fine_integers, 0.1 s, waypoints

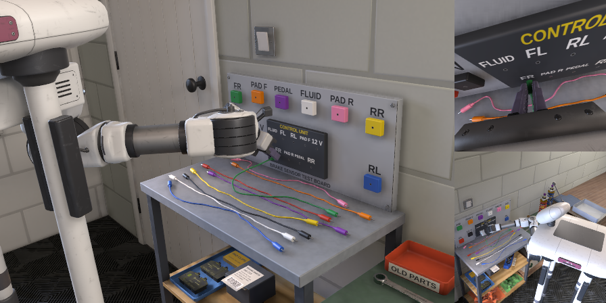R 842 -193 70, 66 -24 -71, -35 -94 0, 11. Camera -344 -784 572, 79 51 -34, 52 -85 -7
84207,-19259,6961,27417,-4928,11363,1069

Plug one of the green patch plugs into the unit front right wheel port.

83970,-19180,6967,27335,-4943,11510,2369
